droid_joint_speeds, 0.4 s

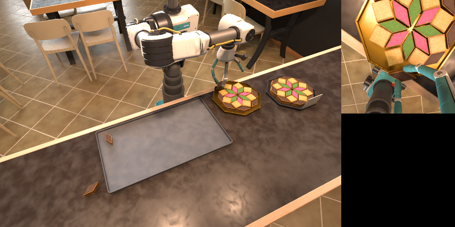R joints 118 12 -96 110 -75 82 3, 367 98 41, 5 1 -100, 6 -100 0, 105, tips 0 -138 177, 17 9 201, -17 9 201. Torso joints 241. Base. Camera 950 -452 721, -59 26 -77, 44 90 -4

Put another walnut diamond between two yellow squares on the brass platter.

[-0.02, -0.01, -0.02, 0.02, -0.04, -0.02, 0.03, 0.42, 0.000, 0.000, 0.000, 0.000, 0.000, 0.000, 0.000, 0.000, 0.000, 0.000, 0.000, 0.000, 0.000]
